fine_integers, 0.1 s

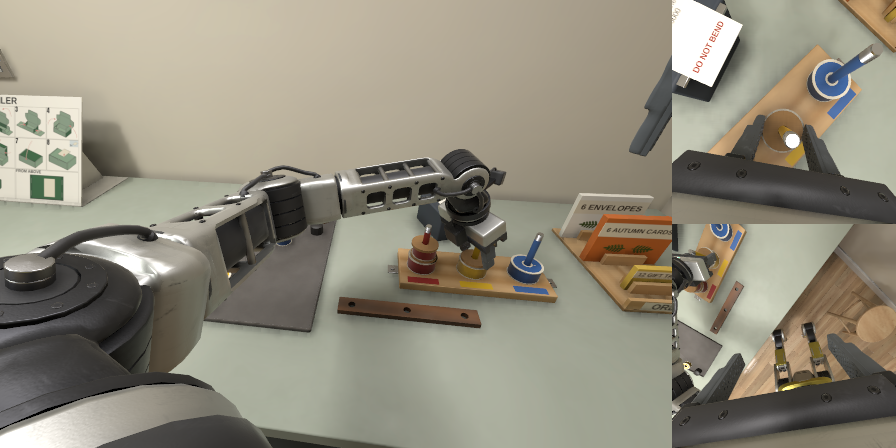R 399 14 381, 0 0 -100, 0 -100 0, 110. L 620 226 61, 42 -14 -90, -30 -95 0, 50. Base. Head 48 34. Camera 99 65 448, 56 61 -56, 74 -67 0
39856,1439,38079,-31411,7,-5,11000,62043,22599,6118,29580,-4572,6834,4976,0,0,0,8315,5930

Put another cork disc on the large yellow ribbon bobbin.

39874,1446,38063,-31414,12,-3,11000,62031,22607,6020,29579,-4566,6790,6176,-4,3,-4,8309,5929
